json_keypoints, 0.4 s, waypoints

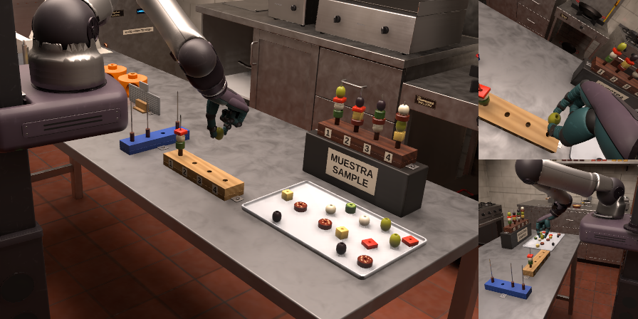R 402 -15 150, -2 20 -98, 99 10 0, 8, tips 15 30 124, 16 61 126, 7 45 63, -10 43 56, -22 42 51. Base. Camera -319 -1090 657, 54 74 -41, 82 -57 5
{"arm": {"points": [404.7, -39.8, 267.7, 388.1, -16.8, 150.3, 415.6, -13.9, 150.2], "thumb": [15.1, 30.2, 124.3], "index": [15.6, 61.1, 125.6], "middle": [6.8, 44.7, 63.0], "ring": [-10.0, 43.3, 55.7], "little": [-22.0, 42.0, 50.6]}, "base": [0.0, 0.0, 0.000]}

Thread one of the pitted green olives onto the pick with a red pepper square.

{"arm": {"points": [393.4, 71.5, 287.4, 380.5, 95.4, 170.1, 400.4, 97.5, 170.0], "thumb": [16.0, 38.0, 122.4], "index": [17.1, 53.5, 123.2], "middle": [6.8, 44.2, 63.7], "ring": [-10.3, 42.6, 56.0], "little": [-21.6, 42.0, 50.5]}, "base": [-0.1, 0.1, 0.000]}
